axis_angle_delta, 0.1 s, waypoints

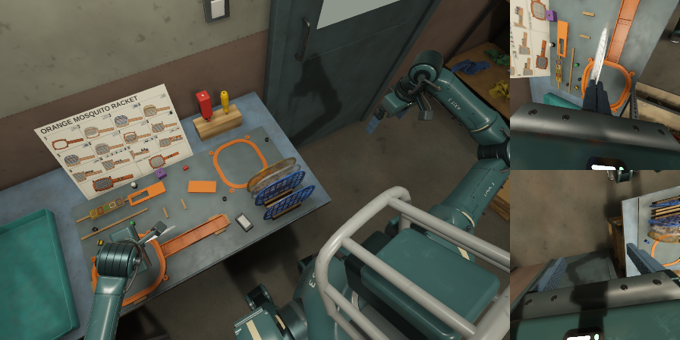R 382 -398 325, 0 0 -100, 0 100 0, 110. L 413 386 229, 37 -1 -93, -93 1 -37, 1. Base. Camera 137 214 989, 38 -25 -89, -48 -87 3

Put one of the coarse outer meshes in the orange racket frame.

right position: 0.0 0.1 0.0
left position: 1.2 8.6 -1.8; rotation: -0.08 -1.00 0.01 2.7; gripper: 0.0
base: 0.0 0.0 0.0
